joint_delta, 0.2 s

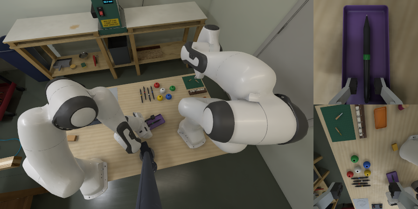R joints -27 -47 2 164 2 62 81, 326 -482 1101, 1 1 -100, -95 31 -1, 80. L joints 50 35 20 153 2 -33 -204, 195 -76 822, 5 -47 -88, -100 -9 0, 28. Camera -101 -26 1695, 44 -19 -88, -40 -92 0

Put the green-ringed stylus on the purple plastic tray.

L518467478512470516539500
